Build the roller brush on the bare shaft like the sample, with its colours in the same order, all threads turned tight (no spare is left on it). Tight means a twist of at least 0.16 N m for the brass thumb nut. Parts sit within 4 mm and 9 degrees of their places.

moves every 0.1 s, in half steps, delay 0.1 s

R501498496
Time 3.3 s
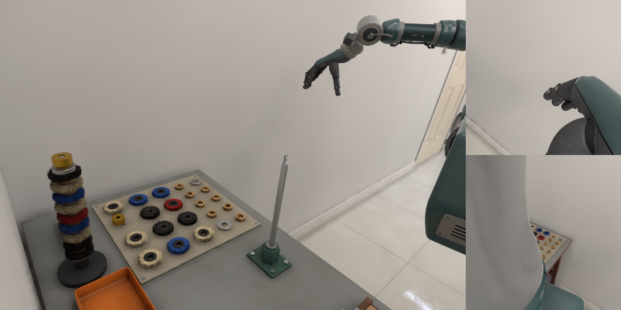C525 R581550502500600500424500565096t515488623i521606624m504606625r487607622l472604602e679502463

B500499502
B500497507
B499494515
B499490523
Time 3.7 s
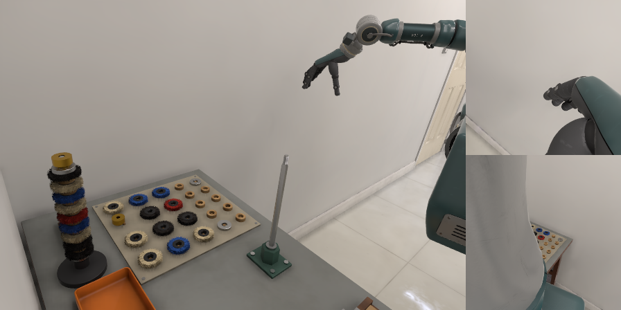C525 R580550502500600500423500564096t515488623i521606624m504606625r487607622l472604602e678502464

R500500498 B499486531
B499483537
B499481544
B498479550
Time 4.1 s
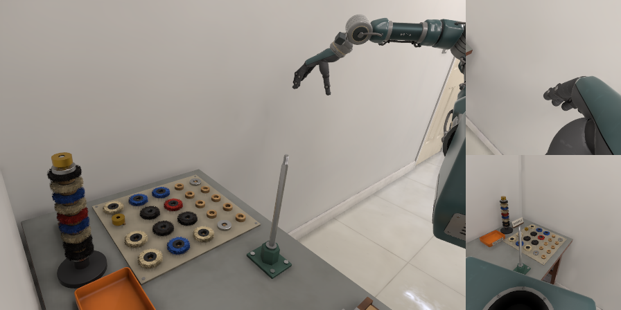C525 R570551501500600500417500556096t515488623i521606624m504606625r487607622l472604602e673503472

B498476556
B499474561
B499471566
B499469570
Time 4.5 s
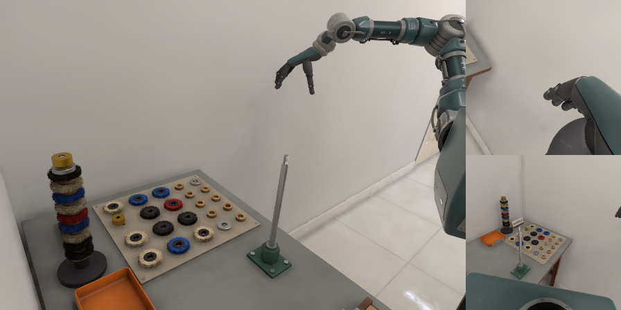C525 R554550496500600500409500541096t515488623i521606624m504606625r487607622l472604602e661503485

B499468574
B499467577
B498466580
B498465582
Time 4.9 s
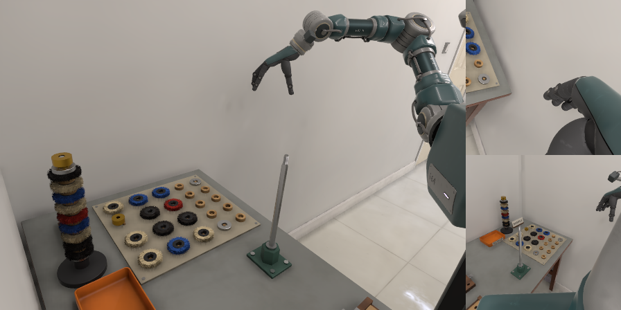C525 R534551486500600500402500519096t515488623i521606624m504606625r487607622l472604602e642502499

B499464582
B499464583
B499464583
B499465582
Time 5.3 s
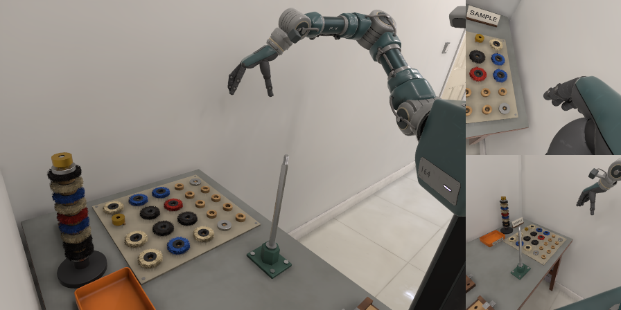C525 R516551470500600500400500493096t515488623i521606624m504606625r487607622l472604602e617502509

B499465580
B499466578
B498468575
B498470571
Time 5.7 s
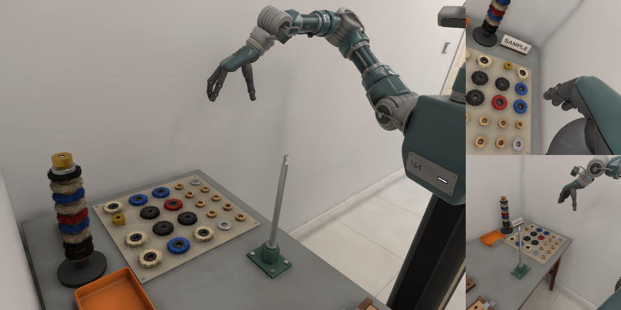C525 R504551453500600500404500472096t515488623i521606624m504606625r487607622l472604602e591502513

B499471567
B499473562
B499475557
B498478551
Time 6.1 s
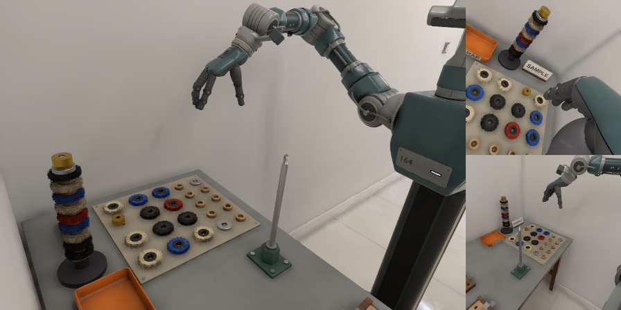C525 R496551432500600500413500451096t515488623i521606624m504606625r487607622l472604602e569502511

B498480545
B499483539
B499486532
B499490525
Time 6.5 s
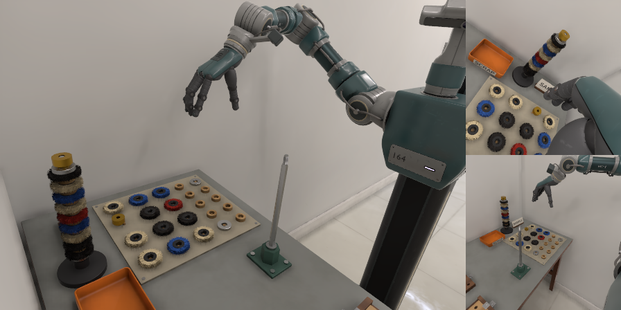C525 R494550420500600500420500440096t515488623i521606624m504606625r487607622l472604602e555502507

B499493517
B500496509
hold
hold
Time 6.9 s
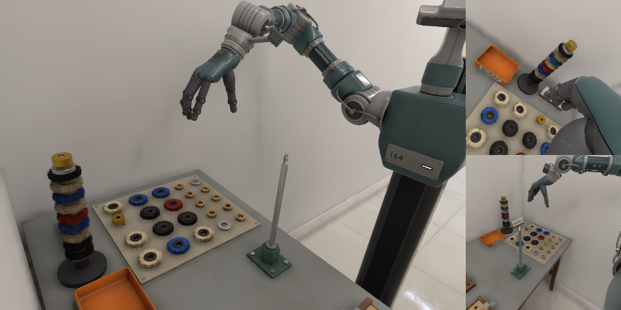C525 R493550415500600500423500436096t515488623i521606624m504606625r487607622l472604602e549502505

hold
hold
hold
Ri498500500m500487500r500495501
Ri496500500m500461491r500472499l501485506
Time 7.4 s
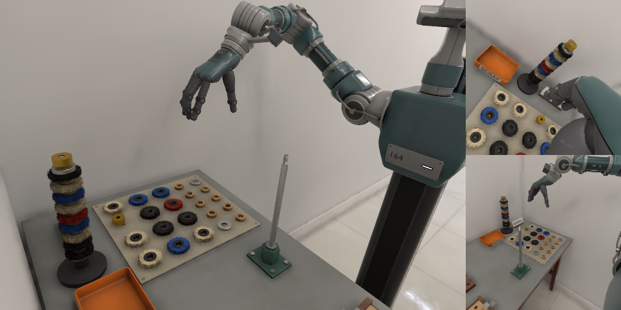C525 R493551416500600500423500436096t515488623i521606624m504606625r487607622l472604602e549502505

Ri495500500m501444468r501440477l505454502
Rm502455454r502443452l507438477
Ri498500500m502479461r506469449l506455454
Rm501495481r502493473l504484459
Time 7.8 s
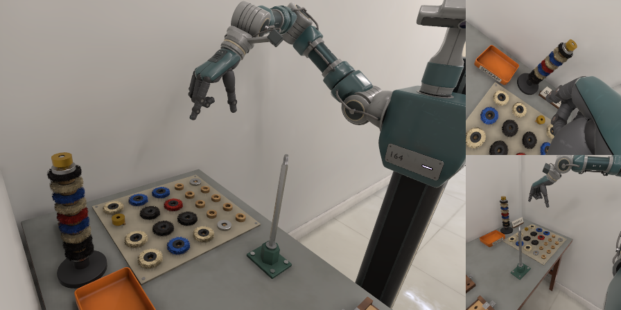C525 R493551416500600500423500436073t515488623i516604624m505548594r489546597l474555602e549502505

Rr500500492
Rm500500498r500501496l501500495
Rl501500498
R501500504500502500500
